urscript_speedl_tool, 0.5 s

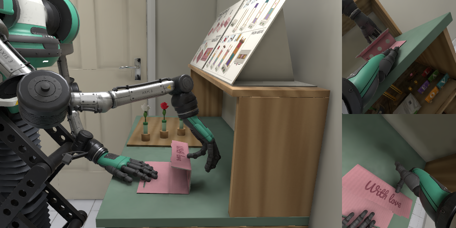R 65 309 687, -30 95 -8, 95 30 -1, 0, tips 64 96 80, 20 36 108, 2 95 122, -12 92 121, -31 82 110. L -129 429 720, 40 90 -16, -84 43 33, 29, tips 56 -104 74, 27 -143 97, 4 -154 102, -18 -145 97, -39 -123 85. Base. Camera 1136, 0 24 97, 100 -1 0

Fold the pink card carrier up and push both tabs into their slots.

speedl(in_tool([0.004, 0.017, 0.029, -0.10, -0.14, 0.01]), a=5) # right
rq_move(255) # right
set_thumb([0.000, 0.000, 0.000]) # right
set_index([-0.001, -0.005, -0.002]) # right
set_middle([0.000, 0.000, 0.000]) # right
set_ring([0.000, 0.000, 0.000]) # right
set_little([0.000, 0.005, 0.000]) # right
speedl(in_tool([0.000, 0.000, 0.000, 0.00, 0.00, 0.00]), a=5) # left
rq_move(217) # left
set_thumb([0.000, 0.000, 0.000]) # left
set_index([0.000, 0.000, 0.000]) # left
set_middle([0.000, 0.000, 0.000]) # left
set_ring([0.000, 0.000, 0.000]) # left
set_little([0.000, 0.000, 0.000]) # left
set_base([0.000, 0.000, 0.000])
